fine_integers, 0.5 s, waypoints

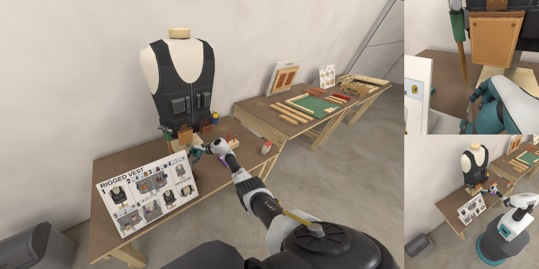R 602 -213 146, -4 62 -78, 99 11 3, 22, tips 15 21 124, 15 73 125, 6 43 74, -10 40 66, -21 39 60. Base. Head -25 39. Camera 74 -40 802, 70 -33 -64, -42 -91 0
60178,-21282,14585,-17218,-19359,-6335,2212,1527,2100,12385,1543,7295,12488,623,4329,7430,-962,4026,6595,-2119,3864,5962,0,0,0,-4376,6798

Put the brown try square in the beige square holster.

60214,-21400,14569,-17240,-19369,-6335,1746,1523,2378,12400,1503,6972,12514,620,4335,7493,-971,4094,6570,-2088,3840,5946,4,10,-2,-4395,6797
